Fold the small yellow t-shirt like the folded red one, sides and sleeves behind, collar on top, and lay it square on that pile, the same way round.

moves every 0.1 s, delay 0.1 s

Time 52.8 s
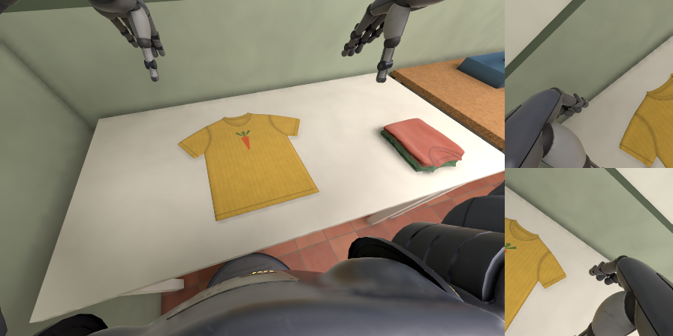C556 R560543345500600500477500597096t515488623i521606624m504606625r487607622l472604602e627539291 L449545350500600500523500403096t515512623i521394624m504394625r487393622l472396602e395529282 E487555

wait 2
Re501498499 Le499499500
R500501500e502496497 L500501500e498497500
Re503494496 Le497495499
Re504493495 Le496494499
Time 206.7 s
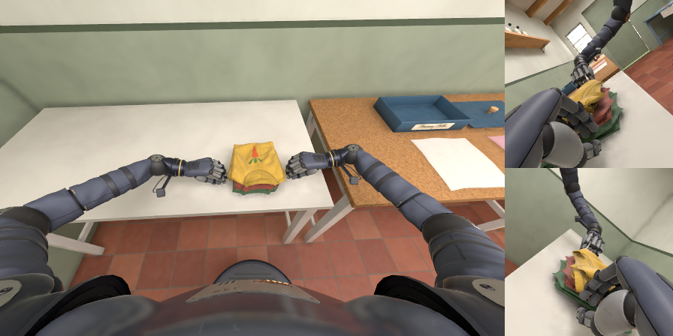C555 R541641339442582496419442494010t515534624i521559626m504559625r488561622l472562609e615601274 L472642333557582504418557494010t515466624i521440625m504441626r487440621l472438609e383590272 E500554

R491500499 L509499500
R491500499 L509499500
R491500499 L509500501
R492500499 L508500501
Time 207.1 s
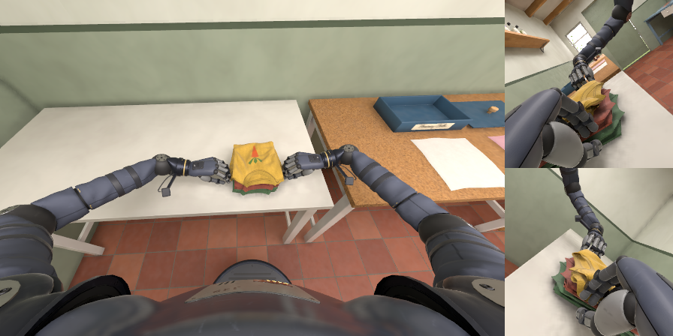C555 R537641338442582496419442494010t515534624i521559626m504559625r488561622l472562609e613602274 L476641334557582504418557494010t515466624i521440625m504441626r487440621l472438609e384591274 E500554

R493499499 L507500500
R494499499 L506500500m500499500
R494500500 L505500500
R495500500 L504499500
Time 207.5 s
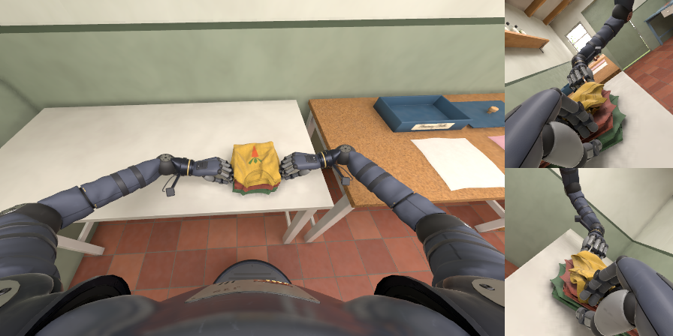C555 R534641338442582496419442494009t515534624i521559625m504559625r488560622l472562609e613603275 L479641334557582504418557494010t515466624i521441625m504441625r487440621l472438609e385592275 E500554

Rm500501500 L504499500
R498501500
Ri501505501m500502501 Li500497501
R501501500m500503501 L499501500i500496501m500497501
R505501500i501506501 L495501500
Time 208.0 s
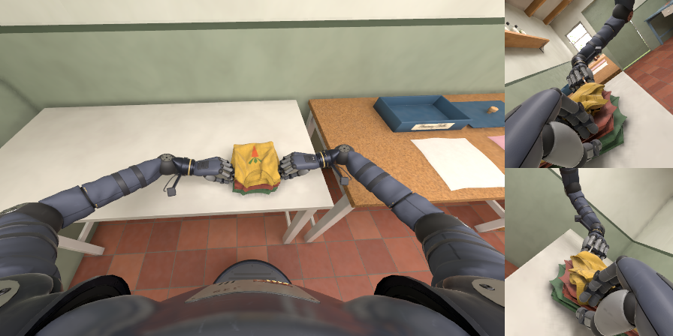C555 R534641338442582496419442494007t515534624i521556624m504558624r488560622l472562609e612603275 L480641334557582504418557494008t515466624i521443625m504442624r487440621l472438609e386592275 E500554

R509501501i500506501m500503501e505495500 L491501499i501496501m500497501
R512500501i500504501m500501500 L487499499i500499500m500499500
R515496501i500499500m500499500 L485497499i500501500m500501500e492492495
R517492501i500497500 L484493499
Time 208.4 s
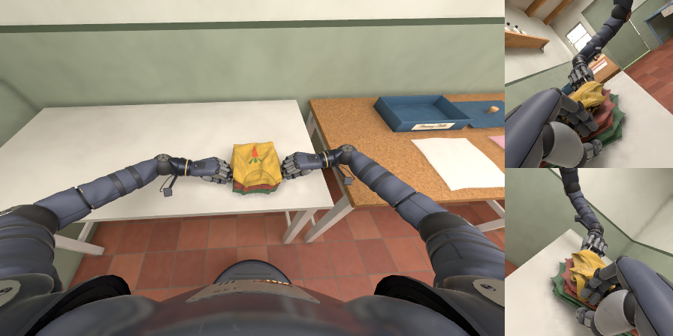C555 R537641338442582496419442494012t515534624i521563626m504561625r488560622l472562609e614601275 L476641333557582504418557494012t515466624i521439626m504439626r487440621l472438609e384591274 E500554

R516485502 L485485499
R514477501 L486476499
R511471500 L489471499
R507470500 L493470499
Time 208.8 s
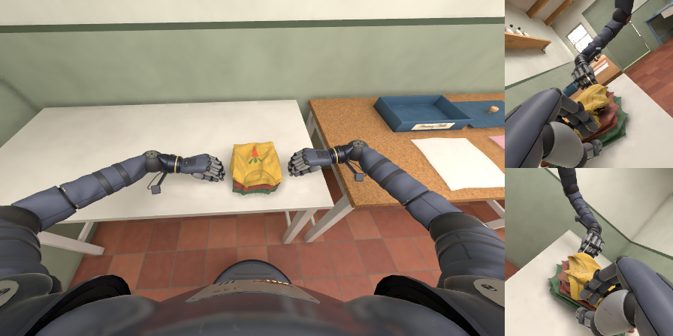C555 R544635339442582496419442494010t515534624i521560626m504560625r488560622l472562609e617598273 L470635333557582504418557494010t515466624i521440626m504440625r487440621l472438609e380586271 E500554

R504480500 L496481499
L498493500
hold
hold
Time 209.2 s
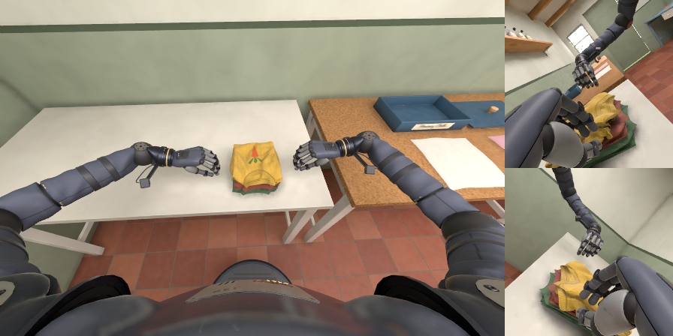C555 R546626339443582496418442494010t515534624i521560626m504560625r488560622l472562609e620595273 L468626333557582504418557494010t515466624i521440626m504441625r487440621l472438609e377582270 E500554

hold
Lt514495500i501487502m500494502r500499501
Lt537479491i503458499m499478506r499487504l498496501
Lt547462476i504437487m499437498r497458502l493479499
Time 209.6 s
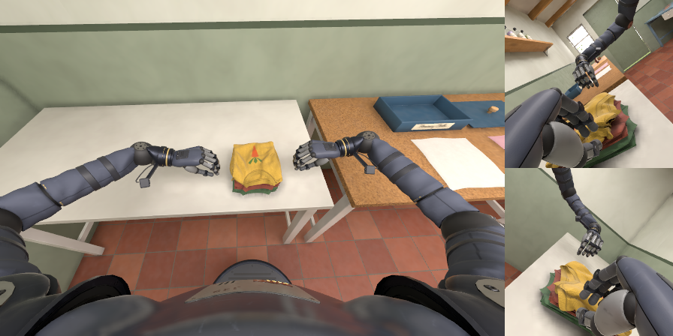C555 R546626339442582496419442494010t515534624i521560626m504560625r488560622l472562609e620595273 L467626333557582504418557494012t518465624i521438626m504439626r487440621l472438609e377582270 E500554

Lt535450462i504435472m500425485r496433488l489457490
Lt505448456i503460477m501433470r497438478l490453482
Lt491465470i501482486m501469479l494466481
Lt489482484i501493493m501487488r500485489l498483487
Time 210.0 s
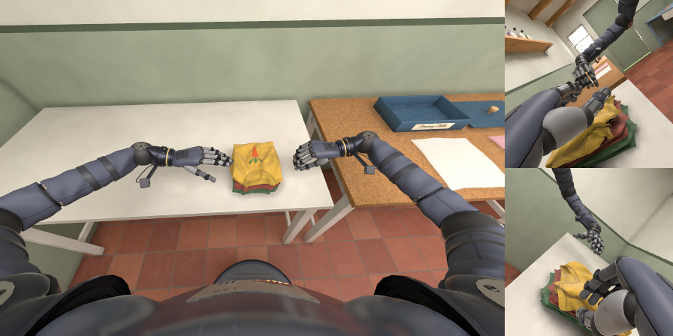C555 R546626339442582496419442494010t515534624i521560626m504560625r488560622l472562609e620595273 L468626333557582504418557494036t568414588i526364605m504361616r483375614l462398602e377582270 E500554

Lt494495497i500496495m500495495r499491491l500492492
Lt498498499r499494493l500495495
Rt514505500i500513502m500505502r500501500 Ll500496496
Rt537521492i502542498m499526506r499515503l498505500 Lt499500501r500498498
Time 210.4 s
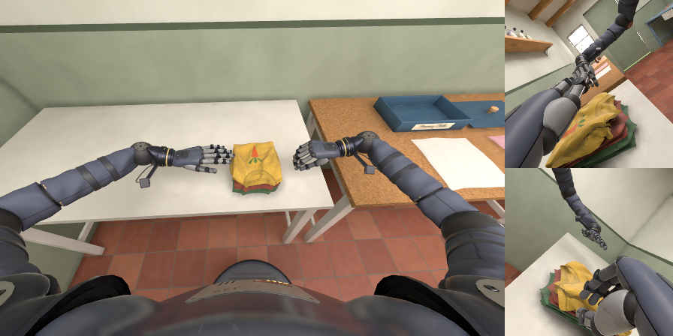C555 R546626339442582496419442494010t515534624i521560626m504560625r488560622l472562609e620595273 L468626333557582504418557494029t556396573i526357598m504346602r483357599l460379587e377582270 E500554

Rt547538477i504563487m499561499r497539502l493522499
Rt535550462i505565473m500576483r496563490l488540492
Rt505552457i503539477m501559477r497561479l490546483
Rt492534471i501517486r498540479l494534481
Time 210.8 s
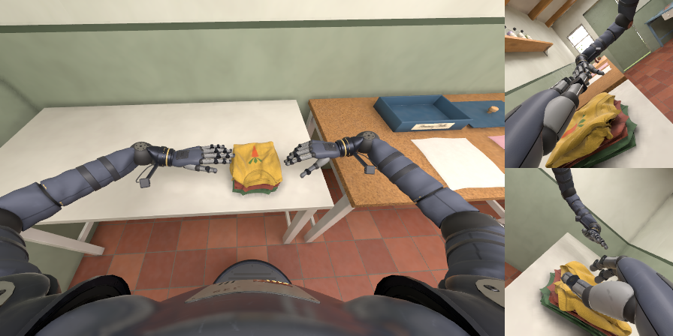C555 R546626339442582496419442494036t565569604i525622615m503618627r485599624l465584609e620595273 L468626333557582504418557494029t555396574i526357597m504346602r482355597l460377585e377582270 E500554

Ri500507493m501511491r499518487l498518487
Rt493504498i500506494m501507492r499509491l501508493
R499500500t497502499m500506493r500506493l501506494 L501500500
R496501501500500498500m500504495r500504495 L504502502500500501500
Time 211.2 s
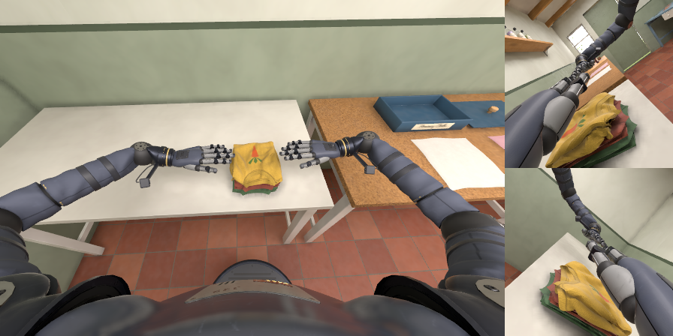C555 R546626339442582496419442494028t557603575i526642599m504649607r483641602l460619589e620595273 L468626333557582504418557494029t555396574i526357597m504346602r482355597l460377585e377582270 E500554

R492503502500500496500 L508504504500500504500
R485508504501500492500 L514508506499500508500e507495516
R480513505501499488500 L519512508499500511500e510494522
R481516505501499487500 L519516508500500513500e512495523
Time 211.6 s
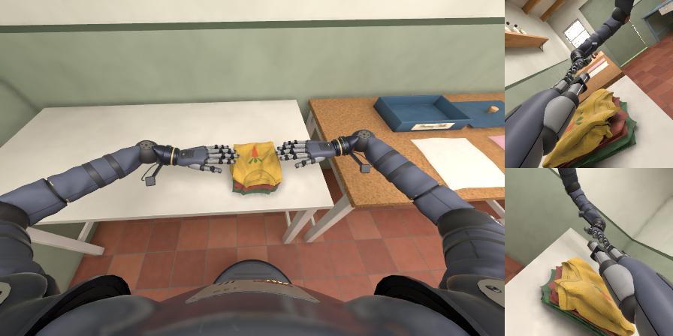C555 R542628340448585496415448494029t556604574i526644597m504653602r482645597l461623585e619595275 L471629334552586503415552493029t555396574i526357597m504346602r482355597l460377585e379582274 E500554

R485519504501500487500 L515519506500500512500e512496520
R489523501501500492500 L510522503500500508500
R493524500501500497500 L506524500
R497519499 L503519499500499501500
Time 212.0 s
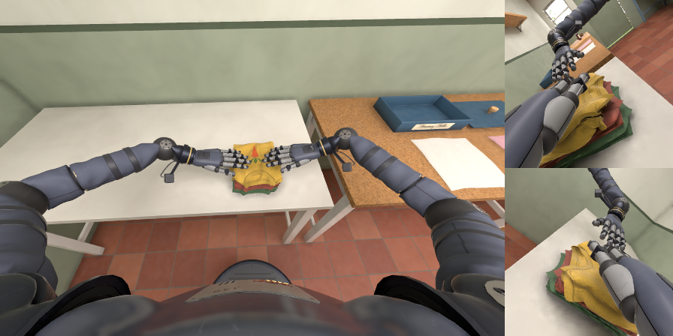C555 R536637341463593497407463493029t556604574i526644597m504653602r482645597l461623585e614595280 L477637337537593503407537493029t555396574i526357597m504346602r482355597l460377585e385581282 E500554

R499513500e499502500 L501512500
R500513500 L500512500
R501515500 L500515500
R500515499 L501515500
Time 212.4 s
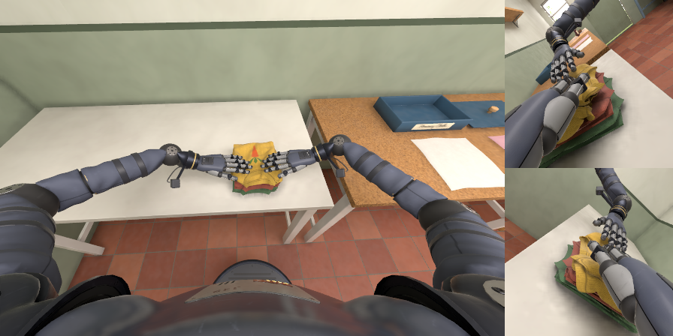C555 R535644342464593497407464493029t556604574i526644597m504653602r482645597l461623585e613597281 L478644337536593503407536492029t555396574i526357597m504346602r482355597l460377585e386584282 E500554

R500515500 L500515500
R500514500 L500514500
R500512500 L500513500
R500510500 L500511500
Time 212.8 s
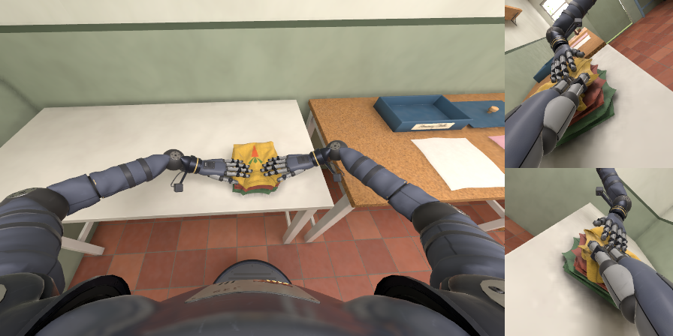C555 R535651341464593497407464492029t556604574i526644596m504653602r482645597l461623585e611600280 L478651337536593503407536492029t555396574i526357597m504346602r482355597l460377585e388588282 E500554

R500510500 L500509500e502501502
R500509500i501499501m500499502r500499502l499499501 L500509499m501502502
R500508500m500498503 L500509500i500501501m501503503r500503503
Ri501498502m500497504r500497504 Lm501504504r500503504l501501501
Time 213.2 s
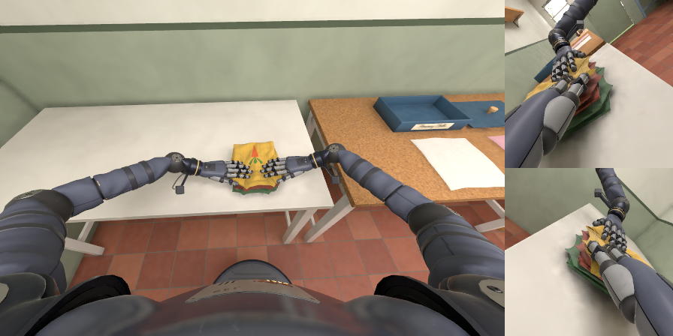C555 R535654342462593498408462492031t556604574i526645596m504656599r482647594l460624584e610602281 L478653338538592504408538493031t555396574i526356595m504344599r482353595l460376584e389590283 E500554

R501506500499500497500m500496505r500496505 Lm501505505r500504505
Rm500495505r500495505 Li501502503m501506506r500505506l501502502
Rm500495505r500495506l500498502 Lm501506507r500505506
Ri501498503m500495506 Li500503504m500506507r500506507
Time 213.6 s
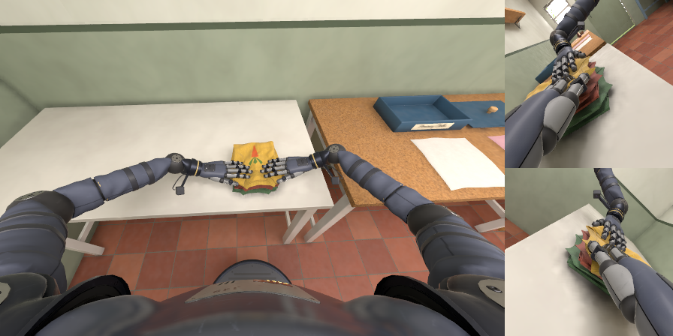C555 R535654342462592498408461492031t556604574i527644596m504655600r483647595l460624584e609602281 L478654338539592504408539493031t555396574i527355595m504344599r482353595l460377584e389590282 E500554

Rm500495506r500495506 Lm500506508
Rr499494506 Li500503504m500507508r500506507
Rm500494506r499494506l500498502 L499507499
R501507500i500498502m500494506r500494506 Li500503503r500506507l500501501
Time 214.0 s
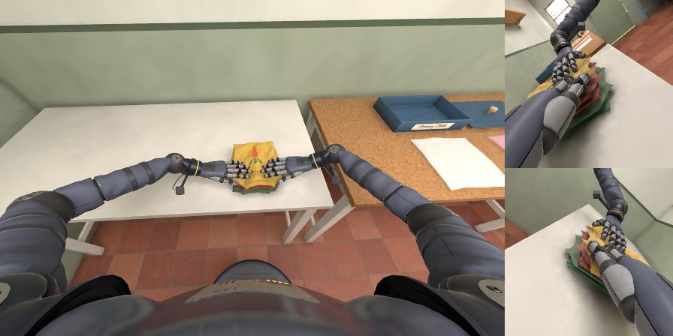C555 R535653342461592498408461492030t556604574i527644597m504655600r482646596l460623585e609602281 L478653338539592504408539493030t555396574i527356596m504345600r483354596l460377585e389591282 E500554

Rm500494506r500494507 Li500501501m500507507r500506507
Li500501501m501507508
R503507500498501494500m500494507 L498508499498501506500i500503502r500507507l500500501
R503506500498501493500r500494507 L497507499497502508500
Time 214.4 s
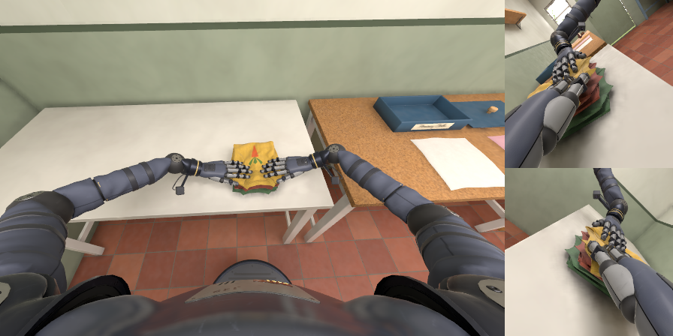C555 R535653342461592498408461492029t556604574i527643597m504654601r482646596l460622585e609602281 L478653338539592504408539493030t555396574i527356596m504346601r482354597l460378585e389590282 E500554

R503500500l500499501 L498501499
R502492500r500493507 L499493499498501506500i500503503m501508509
R501483501i500499501 L500484499l499500500
R501476501i500500499l500501500 L499478499i500499500l500499499
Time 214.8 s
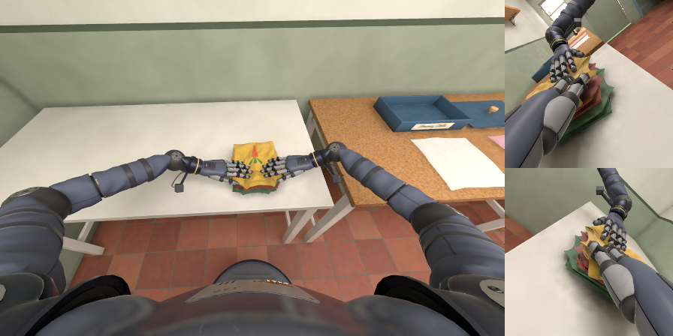C555 R535651341465593497407465493028t556604574i527642598m504652604r482643599l460622586e611600280 L478651337535594502407535493028t555396574i527359598m504348604r482357599l460378586e388587283 E500554

R502476500i500501498m500501499r499499501l500501499e508486503 L498477500i500498498m501502502r500501501l500500499
R504479499m500504496r500504496 L496479500i500498498m500496496r500496496
R509477501500500499500m500505495r500505495l500501498 L491477500m500495494r500495495
R513473501i500501500l500502498 L487473499m499495494r500496495e489483495
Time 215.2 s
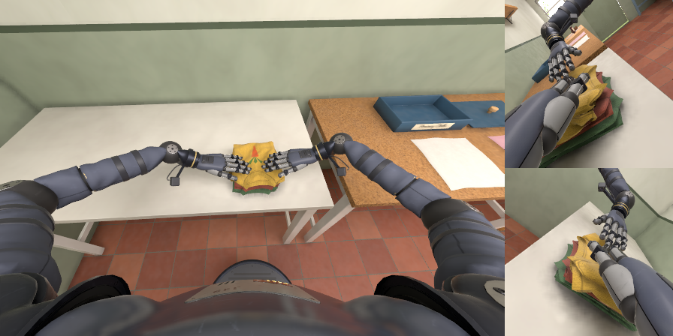C555 R536642342467594497406467493027t556604574i527643597m504650606r482640602l460622587e614595281 L477642337532595502406532493026t555396574i527358597m505352608r482360602l460378586e386582283 E500554

R518472502r500502498 L482472499e487482492
R521474501r500501499 L479474498r500499499e487485489
R525477502l499502498 L476477499e487487487
R526481502 L474480499e488488487
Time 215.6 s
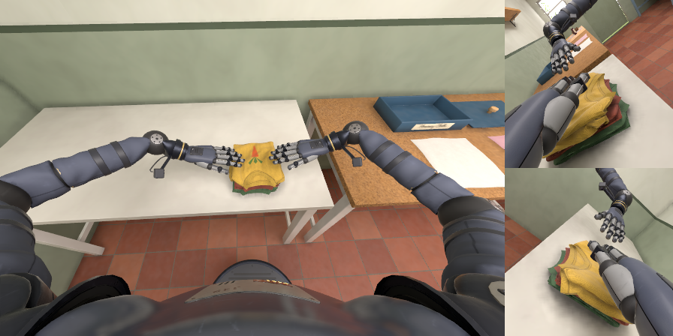C555 R544630342467595497406467493029t556604574i527644597m504654602r482645598l460623585e619590280 L469630336532595502406532493029t555396574i527357597m504347602r482356597l460378585e380575280 E500554

R522486502 L477486499
R516491501 L484491499
R509496501 L492496500
L497499500
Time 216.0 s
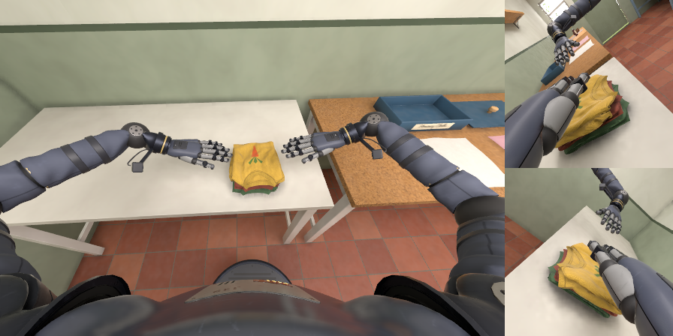C555 R553623343467594497406467493029t556604574i527644597m504654602r482645598l460623585e623586278 L460623336532595502406532493029t555396574i527357597m504347602r482355598l460378585e376571274 E500554

hold
hold
hold
hold
R501494499499502499500 L499494499499499501500
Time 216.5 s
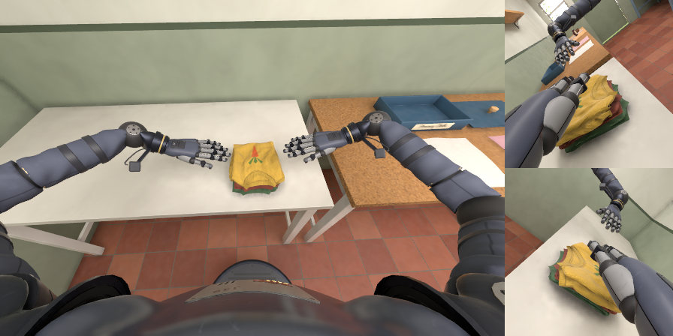C555 R554623343467594497406467493029t556604574i527644597m504654602r482645598l460623585e623585278 L459623336532595501406532493029t555396574i527357597m504347602r482355598l460378585e376570274 E500554

R503486497499504498500 L497487498499497502500
R505475495499507496500 L495475496499494504500
R507465493499510494500 L493464494498491506500
R508459493499511493500 L492459493497490507500
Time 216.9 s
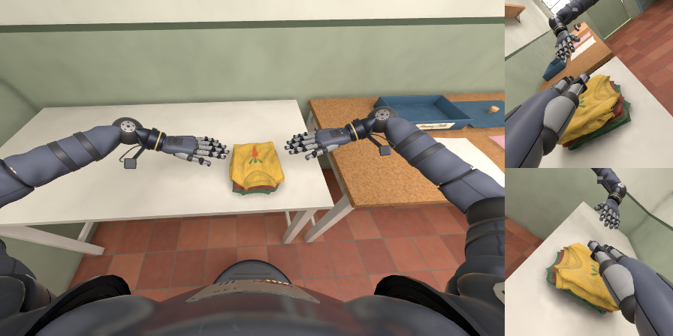C555 R556617342471596497404471500029t556604574i527644597m504654602r482645598l460623585e626582275 L458617335529596501405529488029t555396574i527357597m504347602r482355598l460378585e374567272 E500554

R508459493498511493500e513474492 L492460493497490507500
R508460494498511493500 L492460494497490506500
R508462495498511493500 L492462495497491506500
R506471495499508495500 L494472496497493505500e497486496
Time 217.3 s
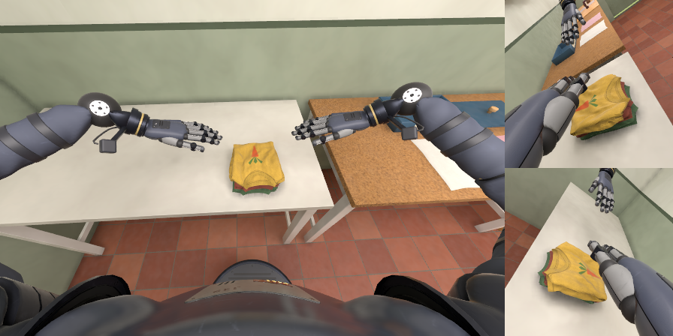C555 R560599339481598500403481517029t556604574i527644597m504654602r482645598l460623585e631572272 L454599332519598501406519472029t555396574i527357597m504347602r482355598l460378585e371558267 E500554

R504482497499505497500 L496482497498496503500
R502492499 L498492499
hold
L500500500500500500500
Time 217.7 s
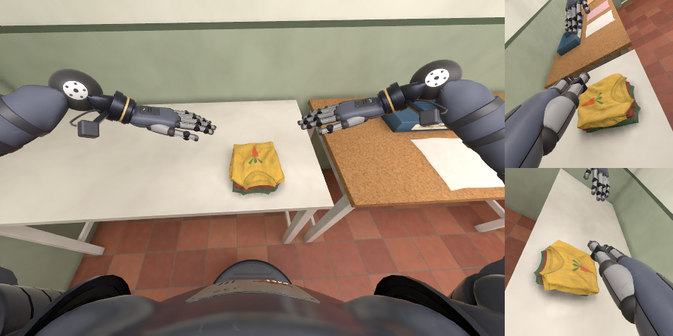C555 R562591338486599500404487526029t556604574i527644597m504654602r482645598l460623585e633567271 L452591331514599500407513465029t555396574i527357597m504347602r482355598l460378585e370554266 E500554

L500500500
hold
Lt510507504i499504505m500502502
Lt523532520i498512513m500511510r501505506l501501502
